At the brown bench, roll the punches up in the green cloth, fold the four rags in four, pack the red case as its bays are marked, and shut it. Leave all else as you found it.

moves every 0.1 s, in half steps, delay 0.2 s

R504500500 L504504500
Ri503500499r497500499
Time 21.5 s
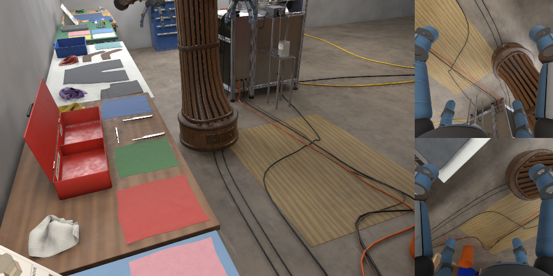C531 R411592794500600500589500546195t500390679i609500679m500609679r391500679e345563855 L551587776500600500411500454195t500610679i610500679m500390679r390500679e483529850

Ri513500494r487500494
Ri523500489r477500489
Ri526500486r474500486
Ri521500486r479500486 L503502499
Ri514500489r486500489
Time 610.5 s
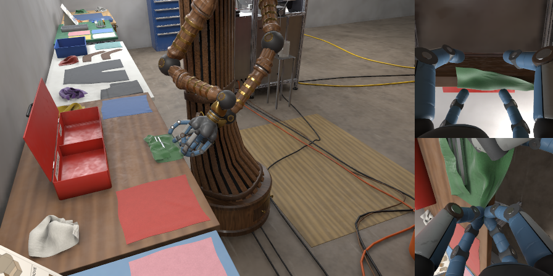C531 R470680528437574477574547452002t500489677i511501677m500511676r490499675e449612624 L456692568411532467545567442099t500560679i559500679m500440679r441500679e575591631

L497486503i499500500r501500500
L503482503t500496499i495500499m500505499r505500499
L504484506t500498500i498500500m500502500r503500500
L504486506499500497500t500498500i497500500m500503500r503500500
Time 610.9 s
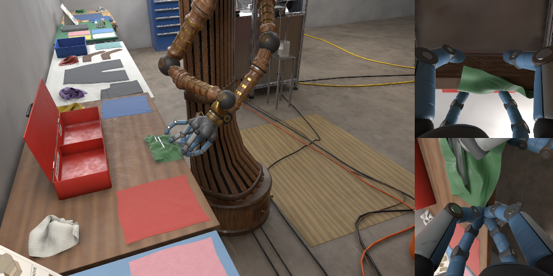C531 R470680528437574477574547452002t500489677i511501677m500511676r490499675e449612624 L452690567411531467545567441099t500560679i559500679m500440679r441500679e572591631

L506488507t500495500i492500499m500508499r508500499
L508490507501500498500t500501500i500500501m500500501r501500500
L508490507501500498500t500496499i495500499m500505499r505500499
L508490507501500496500t500491499i489500498m500511498r511500498
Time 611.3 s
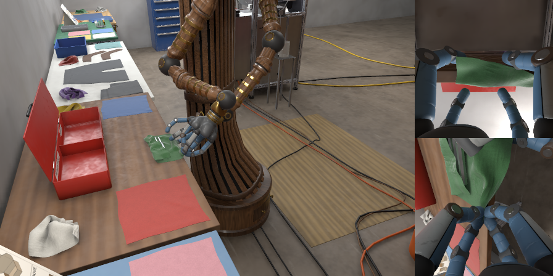C531 R470679528437574477574548452002t500489677i511501677m500511676r490499675e449612624 L453688567411532467546567441091t500556678i554500678m500445678r446500678e577590630

L507490509t500486497i482500495m500518495r518500495
L506490507501500496500t500488498i484500496m500516496r516500496
L504490508501502496500t500491498i488500497m500512497r513500497
L504490506501502496500t500495500i495500500m500505500r505500500e508486490
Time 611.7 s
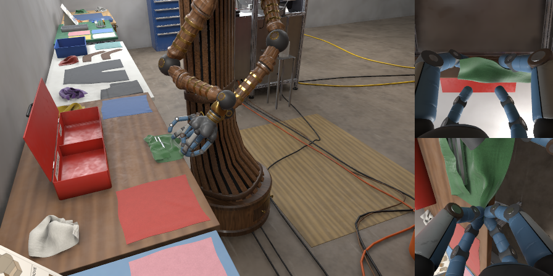C531 R470680528437574477574547452002t500489677i511501677m500511676r490499675e449612624 L455686568412534467548566442070t500547677i543500676m500456676r457500676e581589630

L504492508501500496500t500498501i500500502m500500502r500500502e509488493
L504490508501500496500t500501502i503500503m500497503r497500503
L504490508501500496500i503500502m500497502r497500502
L504490506501500496500t500502501i503500502m500497502r496500502
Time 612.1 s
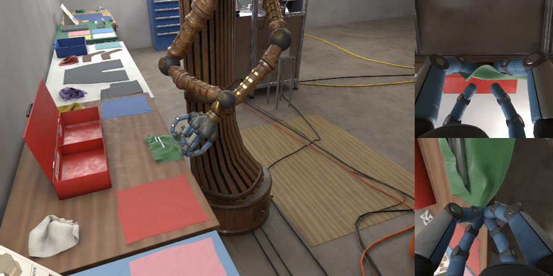C531 R470680528437574477574548452002t500489677i511501677m500511676r490499675e449612624 L456684570413537468549566443052t500538676i533500675m500466674r468500674e585587629

L504490508502500494500t500502502i506500503m500495503r493500503
L502490507i505500502
L500492506501500496500t500500501i501500501m500499501r499500501
L500492506501500496500t500498499i496500499m500503499r504500499
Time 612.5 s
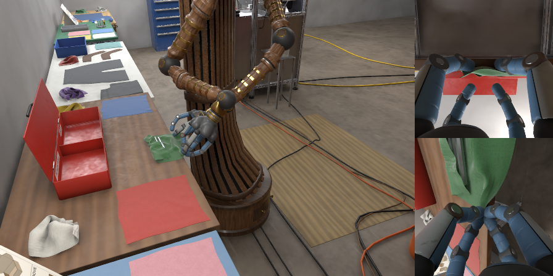C531 R470679528437574477574548452002t500489677i511501677m500511676r490499675e449612624 L457682571414540468552565444059t500540678i538500678m500462678r462500678e588587629

L500492506502500494500t500493497i489500496m500511496r511500496
L500494506t500489496i483500494m500516494r516500494
L500492506501500496500t500489496i485500494m500515494r515500494
L500494506501500496500i490500496m500510496r510500496
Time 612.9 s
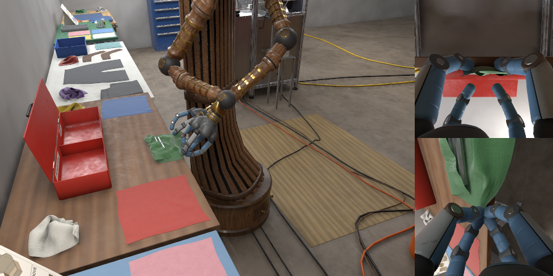C531 R470680528437574477574548452002t500489677i511501677m500511676r490499675e449612624 L457681571416544468554564445055t500538678i536500677m500464677r464500678e591588630

L500494506501500496500t500495499i494500498m500506498r506500498
L500494504m500504500r504500500
Lt500497500i497500500m500503500r503500500
L499498502i498500501m500502501
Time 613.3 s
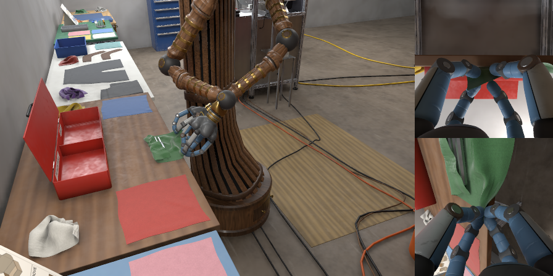C531 R470680528437574477574548452002t500489677i511501677m500511676r490499675e449612624 L457680572417546469556563445029t500527674i521500672m500479672r479500672e593589632

Lt500500501i501500502m500498502r498500502
Lt500503502i504500503m500495503r495500503
Lt500503503i506500504m500494504r494500504
Lt500503502i506500503m500494503r495500503
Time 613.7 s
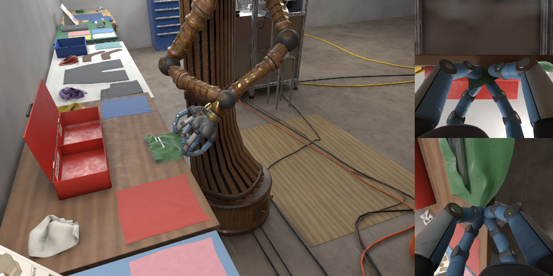C531 R470680528437574477574548452002t500489677i511501677m500511676r490499675e449612624 L457680572417547469556563445024t500525674i519500673m500481673r481500672e594589632

Lt500502502i505500503r496500503
Lm500497501r497500502
Lt500502501i502500501m500498501
Lt500504501i507500501m500493502r493500501
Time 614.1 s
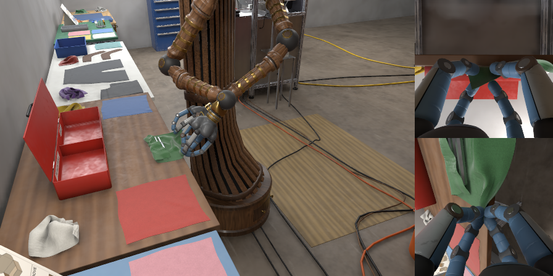C531 R470680528437574477574548452002t500489677i511501677m500511676r490499675e449612624 L457680572417547469556563445036t500529678i526500678m500473677r474500677e594589632

Lt500504501i507500501r493500501
Li506500501
hold
Lt500501500
hold
Lt500498500i497500500m500502500r502500500
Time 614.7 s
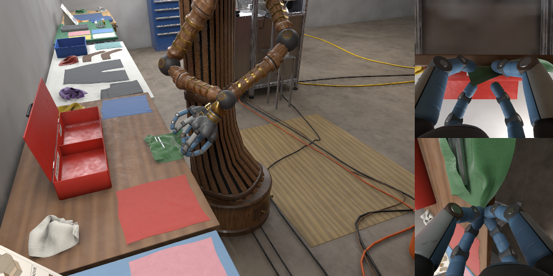C531 R470680528437574477574548452002t500489677i511501677m500511676r490499675e449612624 L457680572417547469556563445046t500533679i533500679m500467679r467500679e594589632

L500500504501500498500t500496498i495500498m500504498r504500498
Lt500499500i499500500m500501500r500500501
L500500506499500497500t500496501i497500501m500504501r504500501
L500498506499500497500t500496499i494500498m500506498r506500498
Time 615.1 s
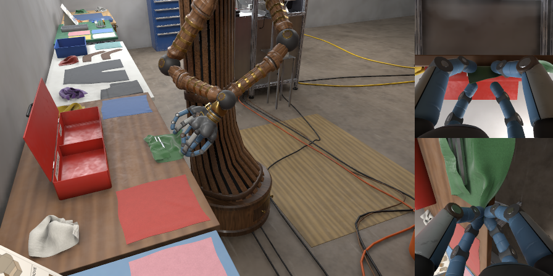C531 R470680528437574477574548452002t500489677i511501677m500511676r490499675e449612624 L457680572417547469556562446042t500531678i530500678m500469678r469500678e594589632

L500500506501500496500t500490495i485500493m500515493r516500493
L501498503t500486493i479500490m500520490r521500490
L500498504501500498500i484500493r515500493
L500498504501500498500t500494498i492500497m500508497
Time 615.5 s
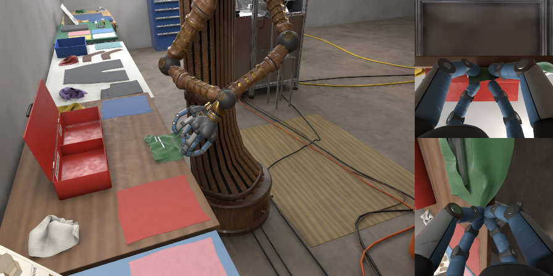C531 R470679528437574477574548452002t500489677i511501677m500511676r490499675e449612624 L458680573419549469557561446024t500523675i521500674m500479674r479500675e595592635

L500500506t500498500i495499499m501504499
L500500504501500498500t500498500i495499498m501505499r504500499
L500500504t500497500m501505498
L500500504t500497499i494499497m501506497r505500498
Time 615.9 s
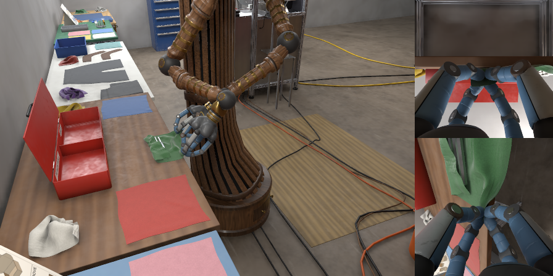C531 R470680528437574477574548452002t500489677i511501677m500511676r490499675e449612624 L458681573419550470558561446008t500516673i512501672m499487671r488500671e595593636

L500500504501498498500t500496498i493498497m501506497r506500497
L500500504t500496498m501507497
hold
L501500503499500497500t500496498r506500497
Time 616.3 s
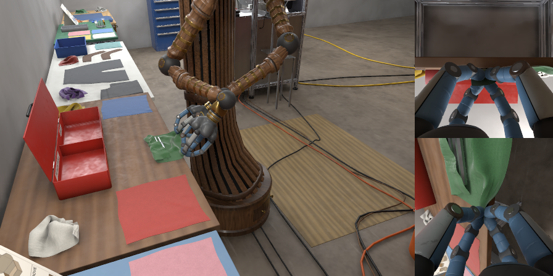C531 R470680528437574477574548452002t500489677i511501677m500511676r490499675e449612624 L458681574420552470559561447007t500515673i512502672m499488672r488500672e596595637

L500500504i493498496r507500497
L500500504t500495498
L500500504501498498500i492498496m501507496
Lm501508496
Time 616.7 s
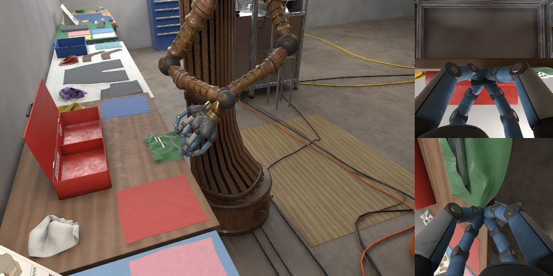C531 R470680528437574477574548452002t500489677i511501677m500511676r490499675e449612624 L458681574421552469560560447007t500515674i512502673m499488673r489500672e596597639

Lr507500496
Lt500495498r508500496
Li491498495m501509495
hold
Lt500494497m501510495r509501495
R497496501501500496500 L499494504i490498495
R494486500504496491500 L492480504
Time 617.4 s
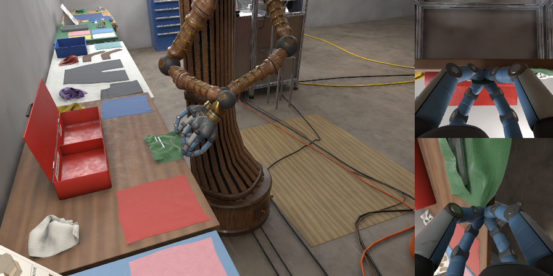C531 R470680528437574477574548452002t500489677i511501677m500511676r490499675e449612624 L458681574421553469561560448006t500514675i511502673m499488673r489499673e596599641

R487476500506494485500 L488468504
R485474499506494483500 L485464505501498498500t500493497
R485472499506494483500 L483462506m502511494r510500495
R487474500506494483500 L485462505501498498500i490498494
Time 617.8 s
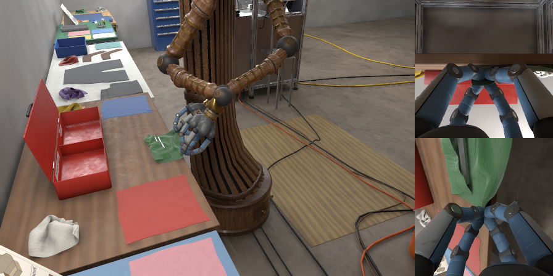C531 R469677528442578477578544455002t500489677i511501677m500510675r490499675e447610625 L457678574421553469561560448005t500514675i511502674m498488674r489500673e597600643

R486474497506494483500 L484466503t500493496i489498494r511501494
R479476494507496481500 L476470502m501512494
R475478493509498482500 L469472497
R473480492509498482500 L465472497t500492496i488498493
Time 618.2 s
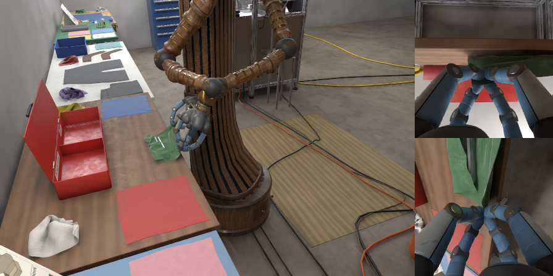C531 R467672527454586479585536461002t500489677i511501677m500510675r490500676e443607629 L454670575422555468563559449005t500513676i511502674m499488674r489499674e596603646

R472480494507498481500 L467472496m501512493
R472480494507498481500 L467472498
R474480495508498484500 L471476498i488498493r512500493
R481486495507500488500 L475482497t500492495
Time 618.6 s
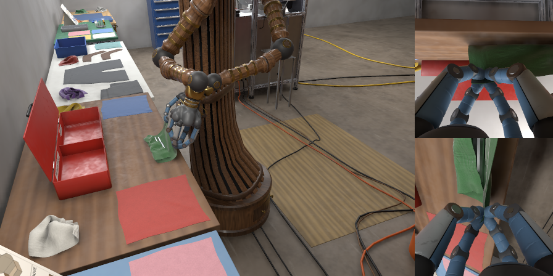C531 R462669525465592484589527464002t500489677i511500677m500510675r490500676e441605631 L448665574422555468562559449004t500513676i511502674m499489675r489500674e591603644

R486492497504500489500 L480488497
R488492498504500491500 L484490496
R486492497504500491500 L484490498
R486492497504500491500 L484490498
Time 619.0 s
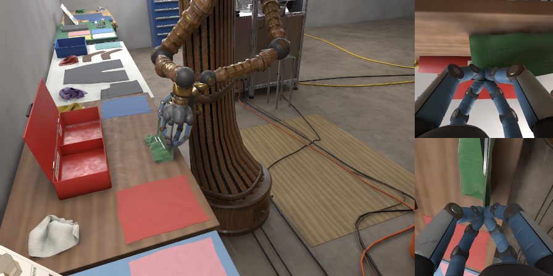C531 R458665524477597489592518466002t500489677i511500677m500510675r490499675e440604630 L441660572422555468563559449004t500513676i510502674m498489675r488500674e587602642

R488494498504500491500 L482490497
R488494498505500491500 L482490497
R488494498505500493500 L485492499
R494494500501500496500 L493494502
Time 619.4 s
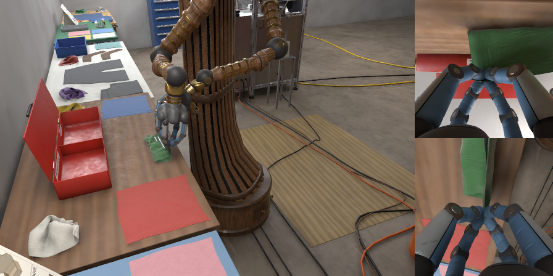C531 R455664523484598492593512466002t500489677i511500677m500510675r490499675e439603629 L437659571422555468562559449004t500513676i510502674m498489675r488500674e583601640

hold
hold
L501498503
hold
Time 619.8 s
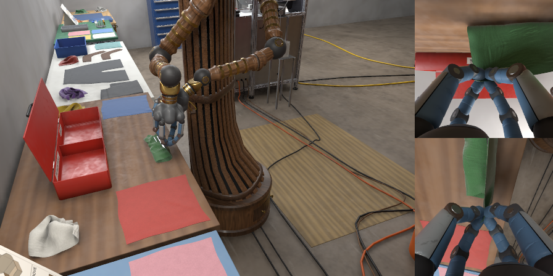C531 R453663523487599494594510466002t500489677i511500677m500510675r490499675e438603628 L435658570423555468563559449004t500513676i510502674m498489675r488500674e581600639

hold
R502500501
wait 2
R494496498501500496500 L493496502
R487492495503500493500 L484492498
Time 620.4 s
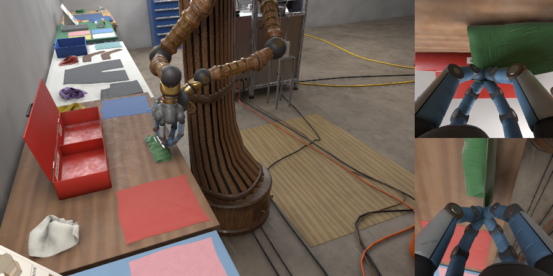C531 R453664523487599494594510466002t500489677i511500677m500510675r490499675e438603628 L435658570422554468563559449004t500513676i510502674m498489675r488500674e581600639

R482490496504500491500 L481490495
R482490496504500491500 L481492495
R481496493503500493500 L481498495501500498500
R479500492502500494500 L477502493501500496500
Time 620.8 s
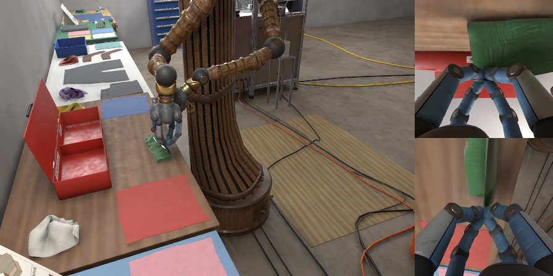C531 R451662522492600496594506466002t500489677i511500677m500510675r490499675e437602627 L432657569422554468562559449004t500513676i510502674m498489675r488500674e579599638

R479502494502500494500 L475504493502500494500
R477504493502500494500 L474504495502500494500
R478504492501500496500 L477504493500500494500
R478504492501500496500 L477504493500500494500
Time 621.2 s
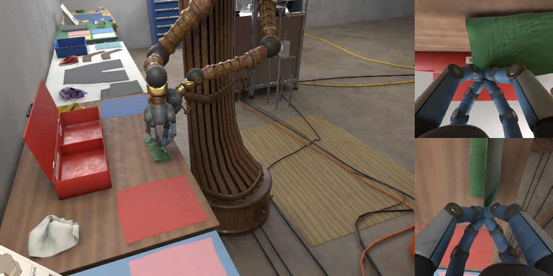C531 R447662520497600498594502466002t500489677i511500677m500510675r490499675e436601625 L427657567424557469564558450004t500513676i510502674m498489675r488500674e573596635

R481508495502500494500 L477508493503498493500
R484512496503502493500 L479512494503498493500
R485512494503502493500 L481514495503500493500
R485514494502502494500 L481514495504500491500
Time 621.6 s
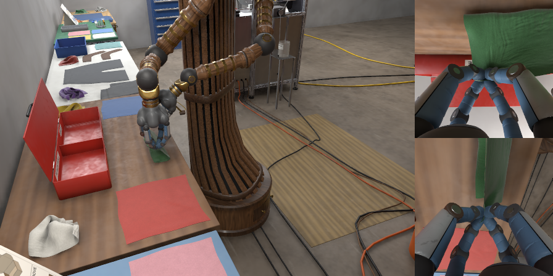C531 R442664518501600500594499467002t500489677i511500677m500510675r490499675e434600622 L422659565427561470567556451004t500513676i510502674m498489675r488500674e565593632

R485514494502502494500 L481512495504500491500
R485514494502502494500 L482512496503500493500
R488514498502500494500 L486514497503500493500
R492514499503502493500 L488516498502500494500
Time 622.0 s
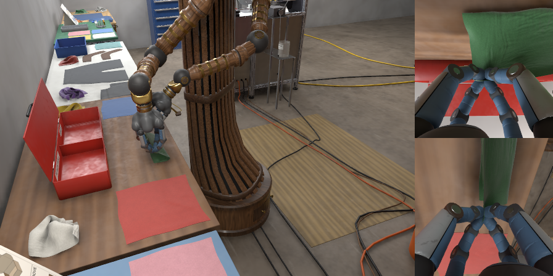C531 R438668517506600503593495465002t500489677i511500677m500510675r490499675e434600620 L417663564431566471570553452004t500513676i510502674m498489675r488500674e556589630

R493516497503502493500 L490518498502500494500
R493516497503502493500 L490518498502500494500
R493516497502502494500 L491518496502500494500
R493516497502500494500 L492518499502500494500
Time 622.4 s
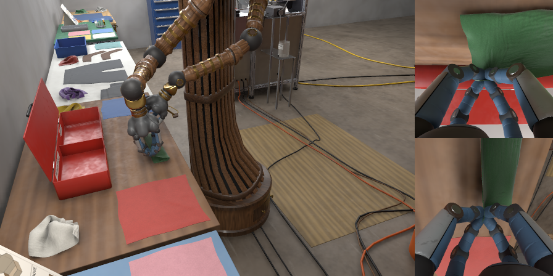C531 R436671516511599505593491464002t500489677i511500677m500510675r490499675e434600617 L415667563434570473573551453004t500513676i510502674m498489675r488500675e549586630

R496510499501500496500
L501500503m502513492
hold
hold
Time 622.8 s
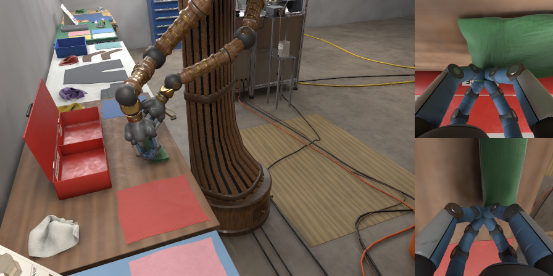C531 R434675515516598507592487463002t500488677i511500677m500510675r490499675e434600615 L412671562437573474575548454004t500513676i510502674m498489675r488499675e542585630

hold
hold
R500500500 L499498502
R498500499i486500492m500490494r510501494 L497496501
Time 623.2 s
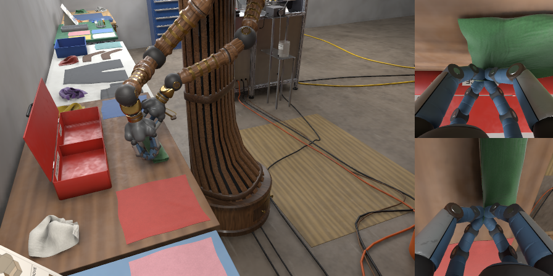C531 R434675515516598507592488463002t500488677i511500677m500510675r490499675e434600615 L413671562437573474575548454004t500513676i510502674m498489675r488499675e542585630

R496502499t500508496i487500493m500491495r509501495 L496494500
R496502499t500507496i488500493m500492495r508501495
R498502499t500505497i492500495m500495497r505501497 L497496501
R498502499t500498499i500499499m500502501r498501501 L498496499
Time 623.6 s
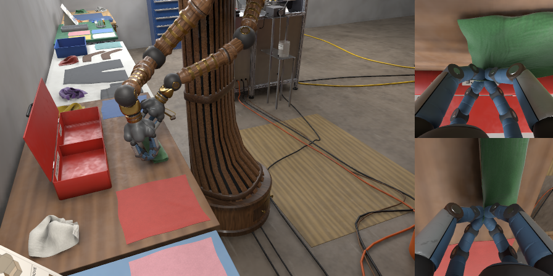C531 R433675515516598507592488463002t500488677i511500677m500510675r490499675e433600614 L412671562437573474575548454004t500513676i510502674m498489675r488500675e541584630

R496500499t500493501i507499501m500508503r492501503 L496494499t500495497i493498496m502508496r508500496
R494500498i506499502m500507503 L496494500t500503501i504498501m502498501r498501501
R494500498t500492501i510500502m500509502r491501502 L496494500t500508503i511498504m501491504r491501504
R494500498t500496501i505500501m500505501r495500501 L496494500t500508503i511497504m501490504r490500504
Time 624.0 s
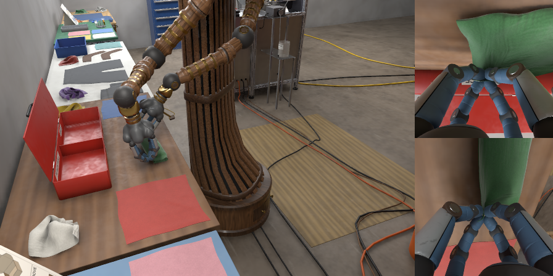C531 R432676515516598507592487463009t500485678i514500677m500513677r487499677e433599614 L411670561437573474575548454005t500513676i510502674m499489675r488499675e540583630

R494498498t500494500i506500500m500507500r493500500 L496494500t500510502i513498504m500488503r489500503
R496498500t500498500i503500500m500504500r496500500 L498496499t500504501i505500502m500495501r495500502
R496500500t500495500i506500500m500506500r494500500 L498496499t500505500i506500500m500494500r494500500
R494498498t500497500i503500500m500503500r497500500 L497492501t500501500i502500500m500498500r498500500
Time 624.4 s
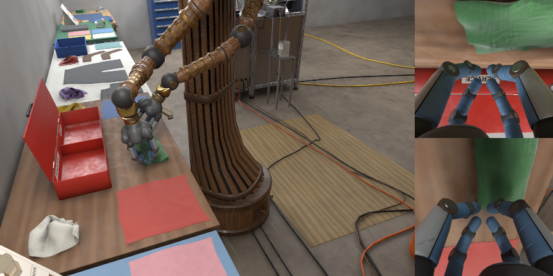C531 R430676514516598507592487463024t500478679i522500679m500521678r479500679e433599613 L409669561437573474575548454024t500522679i522500679m500479679r478500679e538583631

R496484499499500502500t500494500i506500500m500506500r494500500 L499482502499500502500t500505500i505500500m500494500r494500500
R497470501t500497500i503500500m500503500r497500500 L502470501498500506500t500502500i502500500m500498500r498500500
R499466502499500504500t500495500i506500500m500506500r494500500 L504466501497500507500t500506500i506500500m500494500r494500500
R499466502t500497500i504500500m500504500r496500500 L503466503497500507500t500502500i502500500m500498500r498500500
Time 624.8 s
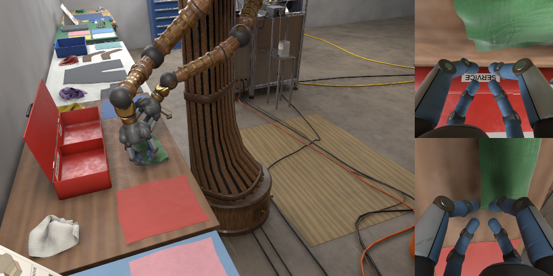C531 R429675513516599507592488463035t500472679i527500679m500527678r473500678e432598612 L408668560436573474574549454033t500527679i527500679m500474679r474500679e537582630

R499466502499500502500t500495500i505500500m500505500r495500500 L503466503497500507500t500505500i506500500m500494500r494500500e516496491
R499466502499500502500m500503501r497500501 L507468503497500507500t500502500i502500500m500498500r498500500e522496491
R502472511499500504500t500495500i505500500m500505500r495500500 L531470514498498506500t500506500i506500500m500494500r494500500
R505478521t500497500m500504500r496500500 L559472526498498506500t500502500i502500500m500498500r498500500
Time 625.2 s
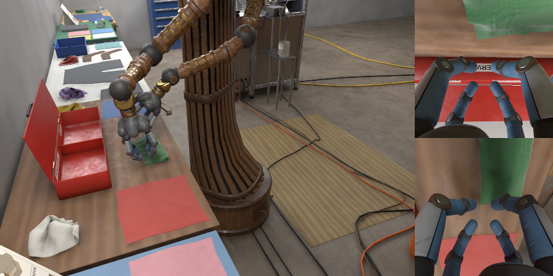C531 R428668513514599506592489463045t500467679i532500678m500532678r468500678e430596614 L408661560433569472572551453043t500532679i531500679m500469679r469500679e543582629

R510480525499502502500t500495500i506500500m500506500r494500500 L573472534498498506500t500506500i506500500m500494500r494500500
R510480525499502502500t500497500i503500500m500503500r497500500 L573472534499498504500t500502500i502500500m500497500r497500500
R508482524499500502500t500495500i506500500m500506500r494500500 L572474531499498504500t500506500i506500500m500493500r493500500
R504482523499500502500t500497500i503500500m500503500r497500500 L570476530499498504500t500501500i502500500m500498500r498500500
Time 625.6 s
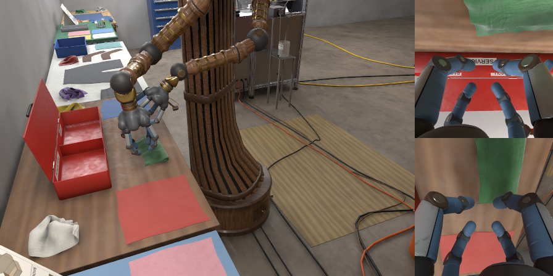C531 R429663517512599505592491462055t500462679i537500678m500537678r463500678e430595618 L418654564431565470571553453052t500537679i536500679m500464679r464500679e560588629

R504482523499500502500t500494500i506500500m500506500r494500500 L570476530t500506500i507500500m500494500r494500500
R506482524499502504500t500497500i503500500m500503500r497500500 L570476530501498503500t500502500i503500500m500498500r498500500e575518522
R508482524t500494500i506500500m500506500r494500500 L572476531500498504500t500506500i507500500m500494500r494500500e574518525
R506482524499500502500t500497500i503500500m500503500r497500500 L572476531t500502500i502500500m500498500r498500500e570516528
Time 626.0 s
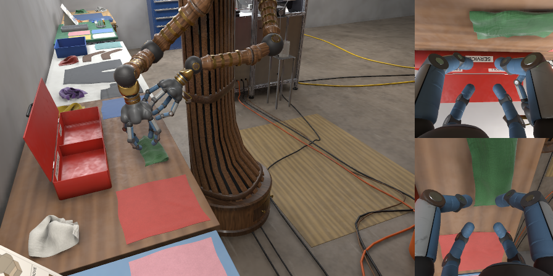C531 R430659522510599504592492462066t500457679i542500678m500542678r458500679e430595623 L433648571430563467570554454062t500541679i541500679m500459679r459500679e578595634

R502488524499500502500t500494500i506500500m500506500r494500500 L577484529501500496500t500505500i506500500m500494500r494500500e564502522
R499498525500502504500t500498500i503500500m500503500r497500500e511506517 L579492523504500491500t500502500i502500500m500498500r498500500e562490510
R499504525t500495500i506500500m500506500r494500500e510508519 L580494519507500488500t500505500i505500500m500494500r494500500
R498504523499502502500t500497500i503500500m500503500r497500500 L582496520507502488500t500502500i502500500m500498500r498500500
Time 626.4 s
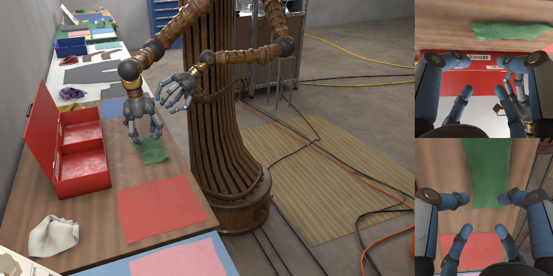C531 R430656527508600502592494462077t500451679i548500679m500548678r452500679e431595629 L449644577430563466571555455072t500546679i546500679m500454679r454500679e594599641

R495502524499502504500t500494500i506500500m500506500r494500500 L581496522507502488500t500505500i505500500m500494500r494500500
R497502526499502504500t500498500i503500500m500503500r497500500 L581496522507500486500t500502500i502500500m500498500r498500500
R497502526499502504500t500495500i506500500m500506500r494500500 L581496522507500486500t500505500i505500500m500495500r495500500
R497502525499500504500t500497500i503500500m500503500r497500500 L581496522507502488500t500502500i502500500m500498500r498500500
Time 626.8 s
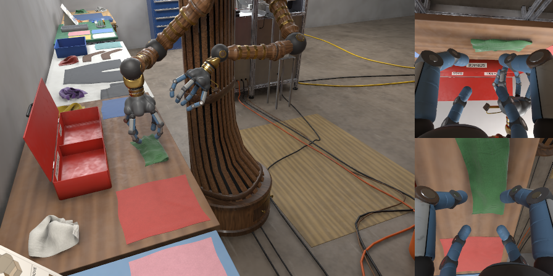C531 R430657532505600502592496460087t500446679i553500679m500553679r447500679e433596634 L466643581435569468575551457081t500551679i550500679m500450679r450500679e608596644

R497502525499500504500t500494500i506500500m500506500r494500500 L582496520507502488500t500505500i505500500m500495500r495500500
R498502523499502504500t500498500i503500500m500503500r497500500 L581496522507502486500t500501500i502500500m500498500r498500500
R495502524499502504500t500494500i506500500m500506500r494500500 L581496522507500486500t500505500i505500500m500495500r495500500e552462503
R496502522i505500500r495500500 L576496520507500488500e549464506
